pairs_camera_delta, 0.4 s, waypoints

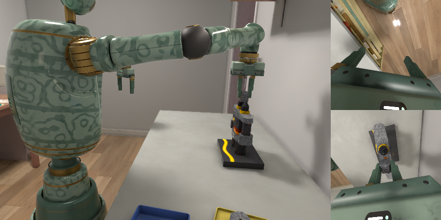R 298 -59 880, -2 97 26, 99 5 -10, 26. L -220 -113 1300, -2 96 26, -67 -21 72, 110. Base. Camera 422, 2 -96 -26

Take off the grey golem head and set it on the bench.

R: position x=-37 y=-16 z=+0 rotation rx=+0.0 ry=+0.0 rz=+0.0 grip=-6 | L: position x=+0 y=+0 z=+0 | base forward=+0 left=+0 turn_left=+0.0
